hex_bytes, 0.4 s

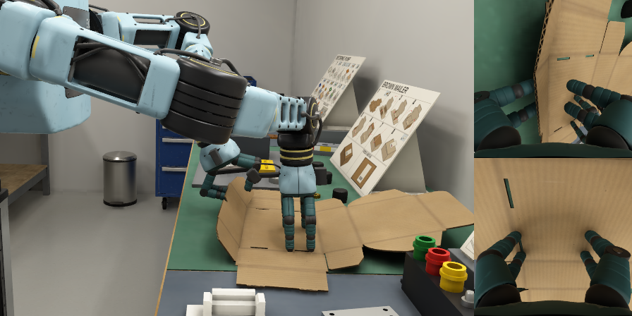R 129 340 894, 9 100 1, 4 -1 100, 93, tips 18 -55 131, 19 55 131, -19 54 132, -19 -54 132. L 24 318 1030, 51 86 -3, 86 -51 -6, 33, tips 19 24 109, 19 -25 110, -19 -25 109, -19 24 109. Base. Camera 357, 1 22 98, 100 -4 0

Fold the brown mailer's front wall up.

7FC7FB8038008008004C48008008008008008008008008008008008007F97F78047E07FA7FBB56800800800800800800800800800800800800800800800
